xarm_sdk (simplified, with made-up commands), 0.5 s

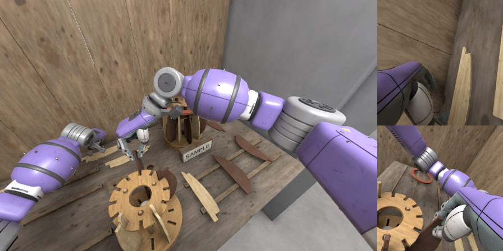R 414 134 232, -15 6 -99, -19 98 9, 1, tips 16 39 125, 25 54 126, 7 55 125, -10 43 56. L 614 405 47, 5 45 -89, -99 13 1, 34, tips 15 -13 109, 15 -80 110, 6 -44 74, -10 -40 66. Base. Camera 148 -4 557, 77 -4 -64, -5 -100 0
right.set_servo_cartesian([414.1, 133.7, 231.7, 174.7, -7.9, -168.4])
right.set_gripper_position(9)
right.move_thumb(15.7, 38.8, 124.8)
right.move_index(24.6, 54.3, 125.9)
right.move_middle(6.8, 55.3, 125.0)
right.move_ring(-9.9, 43.1, 56.0)
left.set_servo_cartesian([614.4, 404.6, 47.0, 179.2, 26.8, -97.7])
left.set_gripper_position(300)
left.move_thumb(15.2, -13.2, 109.1)
left.move_index(15.2, -80.4, 110.3)
left.move_middle(6.3, -43.6, 74.4)
left.move_ring(-10.0, -40.4, 66.1)
base.move(0.0, 0.0, 0.0)

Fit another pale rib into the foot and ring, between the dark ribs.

right.set_servo_cartesian([414.0, 133.8, 231.5, 174.7, -7.9, -168.4])
right.set_gripper_position(0)
right.move_thumb(19.1, 55.8, 118.8)
right.move_index(22.2, 45.7, 122.6)
right.move_middle(6.0, 48.2, 121.5)
right.move_ring(-9.9, 43.2, 56.0)
left.set_servo_cartesian([613.3, 389.3, 54.7, 181.6, 6.8, -69.6])
left.set_gripper_position(301)
left.move_thumb(15.2, -12.9, 109.2)
left.move_middle(6.3, -43.6, 74.5)
left.move_ring(-9.3, -40.4, 66.1)
